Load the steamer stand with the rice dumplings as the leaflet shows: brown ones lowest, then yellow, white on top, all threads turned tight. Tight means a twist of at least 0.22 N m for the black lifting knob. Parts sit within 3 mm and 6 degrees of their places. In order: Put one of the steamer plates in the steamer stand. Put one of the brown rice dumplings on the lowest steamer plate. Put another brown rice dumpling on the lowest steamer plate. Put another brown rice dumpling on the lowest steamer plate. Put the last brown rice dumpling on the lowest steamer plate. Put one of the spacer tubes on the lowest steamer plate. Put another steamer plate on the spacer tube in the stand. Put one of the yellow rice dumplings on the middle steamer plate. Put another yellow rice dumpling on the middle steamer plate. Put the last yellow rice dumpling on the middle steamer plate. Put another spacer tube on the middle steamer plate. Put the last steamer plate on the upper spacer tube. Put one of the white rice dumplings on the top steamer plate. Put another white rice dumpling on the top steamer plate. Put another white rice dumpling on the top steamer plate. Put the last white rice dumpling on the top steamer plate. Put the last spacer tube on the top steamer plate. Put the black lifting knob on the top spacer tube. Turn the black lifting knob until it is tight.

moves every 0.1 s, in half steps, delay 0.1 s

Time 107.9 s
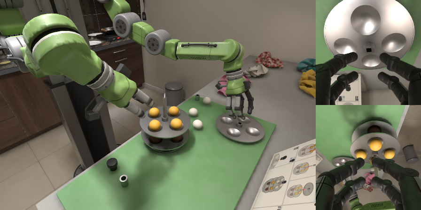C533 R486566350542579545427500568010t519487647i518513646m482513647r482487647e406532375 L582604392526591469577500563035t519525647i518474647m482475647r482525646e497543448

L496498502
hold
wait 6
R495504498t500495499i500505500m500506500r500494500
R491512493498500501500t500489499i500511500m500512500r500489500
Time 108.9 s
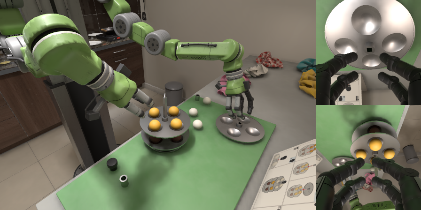C533 R486566350542579545427500568010t519487647i518513646m482513647r482487647e406532375 L581604392526591469577500563035t519525647i518474647m482475647r482525646e497543448

R484526483495500504500t500489500i500511500m500512500r500489500
R478540474493500505500i500508500m500508500r500492500
R472554464490500508500
R466568456488502512500
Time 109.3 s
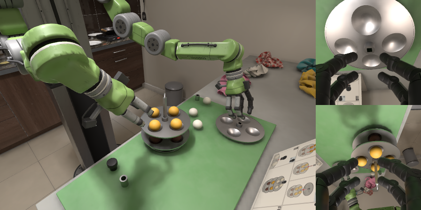C533 R483571347540581544426500568032t519476647i518524647m482524647r482476647e405534374 L581604392526591469577500563035t519525647i518474647m482475647r482525646e497543448

R463576453486502513500
R462578451484502513500
R463576453484502513500
R464574456484500513500
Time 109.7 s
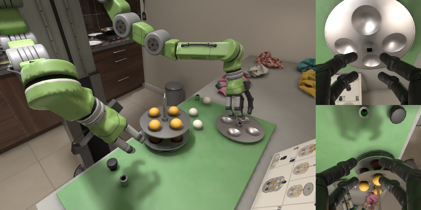C533 R476587337533588536427499568034t519475647i518525647m482526647r482474647e404539372 L581604392526591469577500563035t519525647i518474647m482475647r482525646e497543448

R470564465487500510500
R478552473492502506500
R487536486494502502500
R494522496
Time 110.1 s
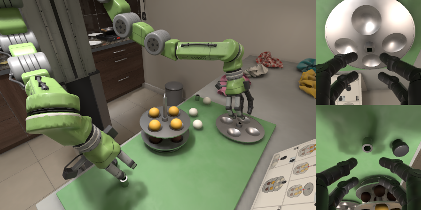C533 R470601329526592529427499569034t519475647i518525647m482526647r482474647e404544370 L581604392526591469577500563035t519525647i518474647m482475647r482525646e497543448

R496510502
R498502501
hold
hold
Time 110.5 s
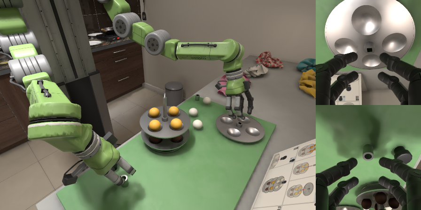C533 R470604328526593527428500569034t519475647i518525647m482526647r482474647e404545371 L581604392526591469577500563035t519525647i518474647m482475647r482525646e497543448

hold
hold
R496498502
hold
R496498502
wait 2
R502512504
R506526508
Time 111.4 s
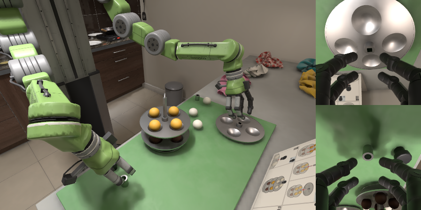C533 R469604328526593527428500569034t519475647i518525647m482526647r482474647e404545371 L581604392526591469577500563035t519525647i518474647m482475647r482525646e497543448

R510536513
R511540515
R508534514
R506524508t500503500i500497500m500497500r500503500
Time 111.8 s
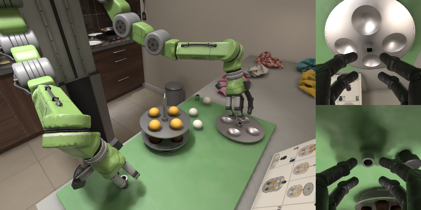C533 R472613330526593528427500569034t519475647i518525647m482526647r482474647e405548371 L581604392526591469577500563035t519525647i518474647m482475647r482525646e497543448

R502512506t500509500i500492500m500491500r500509500
R500506504t500512500i500488500m500488500r500512500
Rt500504499i500495499m500495499r500505499
Rt500505498i500493498m500493498r500507498
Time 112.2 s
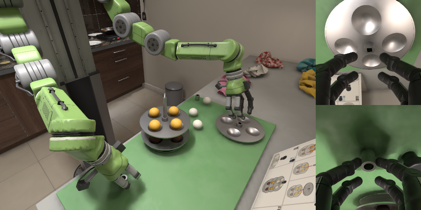C533 R473615331526593527428500569019t519483647i518518647m482517647r482483647e405549372 L581604392526591469577500563035t519525647i518474647m482475647r482525646e497543448

Rt500507497i500491497m500493497r500507497
Rt500507498m500494498r500506498
hold
hold
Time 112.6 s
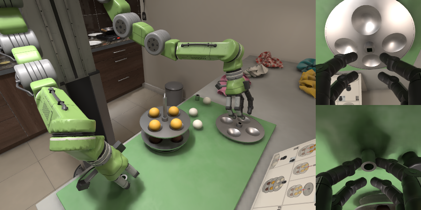C533 R473615331526593527428500569018t519484646i518518647m482510644r482490644e405549372 L581604392526591469577500563035t519525647i518474647m482475647r482525646e497543448

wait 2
R498490501
R498478501
R498460501
R496442502
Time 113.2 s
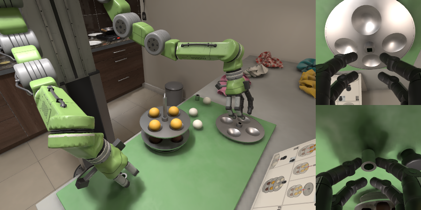C533 R473612331526593527428500569018t519484647i518518647m482510644r482490644e405549372 L581604392526591469577500563035t519525647i518474647m482475647r482525646e497543448

R498418501
R498404501
R502392506
R505390513
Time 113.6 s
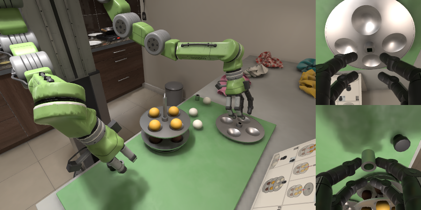C533 R473595331526593527428501569018t519484647i518518647m482510644r482490644e405543372 L581604392526591469577500563035t519525647i518474647m482475647r482525646e497543448

R516396528501498502500
R525404544
R537418562
R547432576502498499500
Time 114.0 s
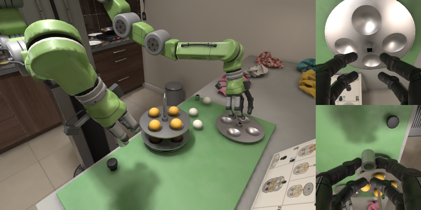C533 R477574338526593526428501569018t519484647i518518647m482510644r482490644e406534374 L581604392526591469577500563035t519525647i518474647m482475647r482525646e497543448

R554448586
R555462590
R556470591503498501500
R556472591
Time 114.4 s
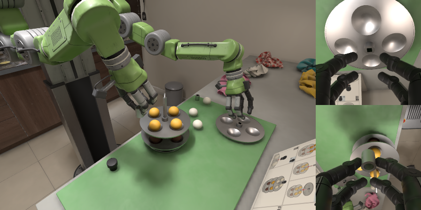C533 R489564356525593527427500568018t519484647i518518647m482510644r482490644e410528380 L581604392526591469577500563035t519525647i518474647m482475647r482525646e497543448

R554476588502498499500
R551478585
R544482573
R532488556
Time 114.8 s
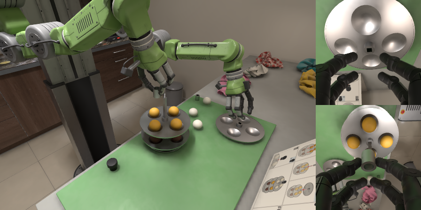C533 R501560374525593528426500567018t519484647i518518647m482510644r482490644e417525385 L581604392526591469577500563035t519525647i518474647m482475647r482525646e497543448

R520496537
R509502522
R502502510
hold
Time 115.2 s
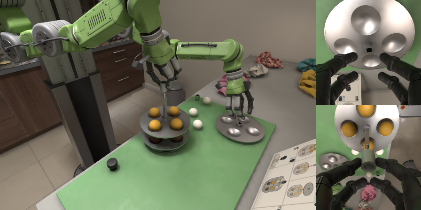C533 R505559381525593528426499567018t519484647i518518647m482510644r482490644e420525388 L581604392526591469577500563035t519525647i518474647m482475647r482525646e497543448

hold
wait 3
R495498498
hold
hold
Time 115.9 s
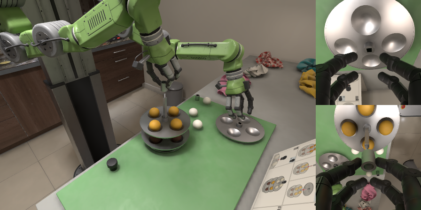C533 R505559381525593528426500567018t519484647i518518647m482510644r482490644e420525388 L581604392526591469577500563035t519525647i518474647m482475647r482525646e497543448

hold
R497502499t500509497i500486495m500495498r500505498 L500510496
R497506499t500514495i500480492m500489495r500512495 L504524494
R497510499t500515494i500478491m500488495r500512495 L509536490
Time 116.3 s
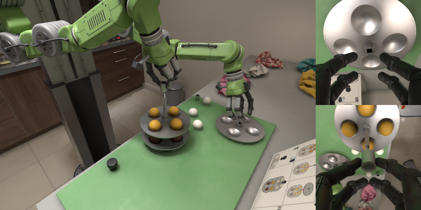C533 R505560381525593528426500567017t519484647i518517646m482507643r482493643e420525388 L582606391525592469577500563035t519525647i518474647m482475647r482525646e497543448

R498514501 L510540487
R498518501 L506534489
R496522502 L504522494t500497500i500504500m500503500r500498500
R494522500 L500510496t500491500i500509500m500508500r500492500
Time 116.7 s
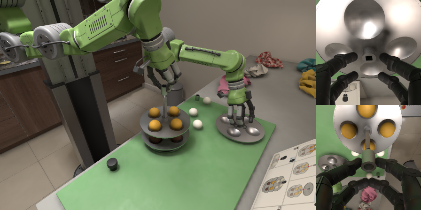C533 R506563381525593528426500567016t519485647i518517646m482506643r482494643e420527388 L584614389525592469577500563035t519525647i518474647m482475647r482525646e501540445

R494524500 L497502499t500488500i500512499m500512500r500489500
R496534500 Lt500498499i500504499m500504499r500497499
R498548501 Lt500495498i500509497m500508497r500492498
R498572501 Lt500491495i500514494m500512494r500488495
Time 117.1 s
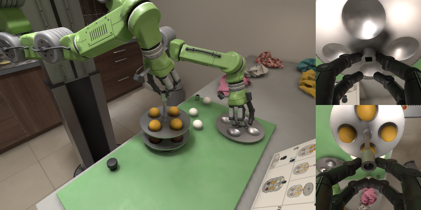C533 R505570381525593528426500567016t518484647i518517646m482506643r482494643e419530389 L585614389526591469577500563019t519518647i518483646m482484646r482517646e502539444

R496586500 Lt500487495i500518492m500516493r500483493
R496566500 Li500517493r500488495
R496536500 Lt500487495i500518493m500508497r500492497
R496520500
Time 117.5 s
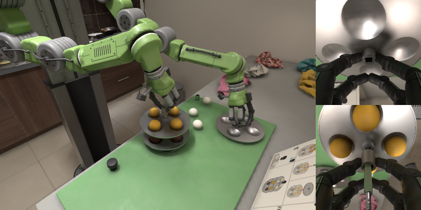C533 R506584381525593528426499567016t519484647i518517646m482506643r482494643e418537389 L585615388526591469577500563016t519516646i518484645m482494641r482506642e502540444

R496518500t500511496i500484494m500493497r500507497
R496514500t500504499i500494498m500498499r500502499 L496490502
R496506502t500499500i500501500m500501500r500499500 L496480502
Ri500501500m500501500r500499500 L496466500t500489496i500516494m500504498r500496498
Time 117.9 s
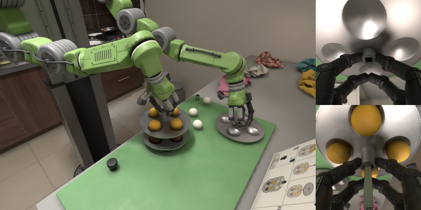C533 R506588381525593528426500567018t519484647i518517646m482506643r482494643e417539389 L584614389525592469577500563016t519516646i518484646m482494642r482506642e502540444

Rt500498500i500502500m500502500r500498500 L497452499t500494498i500510497m500498501r500502501
Rt500498500i500502500m500502500r500498500 L497436499i500509497r500503501
Rt500495500i500505500m500508501r500492501 L497422499t500492497i500511496m500500501r500500501
Rt500492499i500507500m500513502r500487502 L496408500t500491497i500513495m500503499r500497499
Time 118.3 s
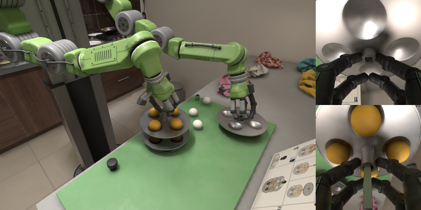C533 R505588381525593528426500567023t519481647i518520647m482509643r482491643e417539389 L585604389526591469577500564017t519517646i518484646m482493643r482508643e500540445

R496498500t500495500i500505500m500513503r500487503 L493396499t500489496i500515494m500505498r500494497
R491494495m500510502r500490502 L483390496t500488496i500517493m500507497r500493497
R484486487m500506501 L468394496t500487495i500519492m500508496r500492496
R475474476r500496501 L449402491
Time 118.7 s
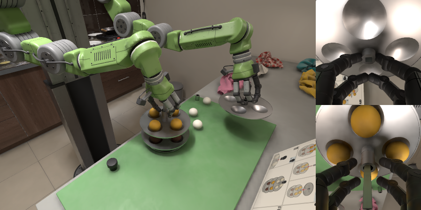C533 R505587380525593528426500567035t519475647i518525647m482523646r482477646e417539389 L583583388526591469577500564016t519516646i518484646m482494642r482507643e499536446

R466466466m500502501r500498501 L430414488500498500500
R455464456496498502500 L413428485
R445468447493496505500 L403440482
R435486443490494508500 L396452481501498502500
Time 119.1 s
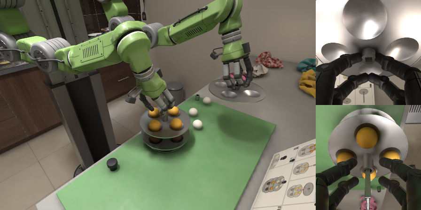C533 R497581372524593527425500567035t519475647i518525647m482525647r482475647e413537388 L568567386527591469576499565016t519516646i518484646m482495642r482506642e491536446

R425506440488492512500 L392462480
R421526440485490515500 L389468479
R419538443481490517500 L390468481
R419546447480488515500 L390472481502498504500
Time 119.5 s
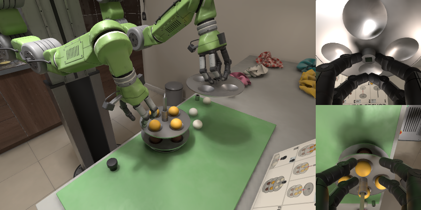C533 R482583360515597519422500562035t519475647i518525647m482525647r482475647e407537386 L546559382528591469576499565016t519516646i518484646m482495642r482506642e478538447

R420550449478488516500 L388474482
R423552450480490515500 L390480481
R429550454481492512500e486516504 L393486482499500503500e455508506
R441548462487494510500 L404498484
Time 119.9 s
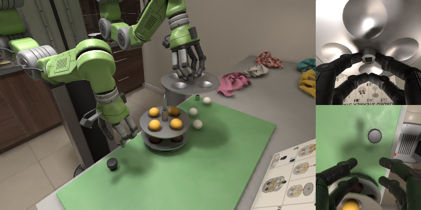C533 R465594348504600506417500556035t519475647i518525647m482525647r482475647e401543388 L523554379528591470575499566016t519516646i518484646m482495642r482506642e467538449

R456540473490494507500 L418508487501500502500
R474532485 L436514488
R489520494 L453516492
R496510500498500501500 L471518497
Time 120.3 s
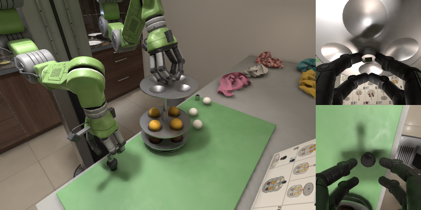C533 R457602343500600501415500553035t519475647i518526647m482525647r482475647e396546389 L508556376528591470574499567016t519516646i518484646m482495642r482506642e459540451

L483514501
L492506501
hold
hold
